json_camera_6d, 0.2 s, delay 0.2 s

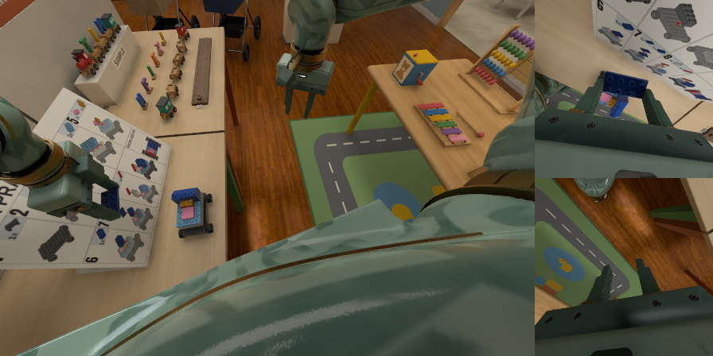R 79 -177 467, 0 48 88, -94 -29 16, 39. L -326 46 371, 0 48 87, -42 -79 44, 63. Base. Camera 555, 0 -48 -88
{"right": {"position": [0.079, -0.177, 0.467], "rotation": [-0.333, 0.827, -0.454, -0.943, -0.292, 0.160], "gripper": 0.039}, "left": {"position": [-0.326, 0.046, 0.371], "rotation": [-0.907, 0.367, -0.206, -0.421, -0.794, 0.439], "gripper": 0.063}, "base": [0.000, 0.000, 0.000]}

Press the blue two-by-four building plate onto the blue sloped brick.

{"right": {"position": [0.079, -0.177, 0.467], "rotation": [-0.333, 0.827, -0.454, -0.943, -0.292, 0.160], "gripper": 0.039}, "left": {"position": [-0.301, 0.040, 0.386], "rotation": [-0.738, 0.591, -0.326, -0.675, -0.647, 0.354], "gripper": 0.053}, "base": [0.000, 0.000, -0.001]}
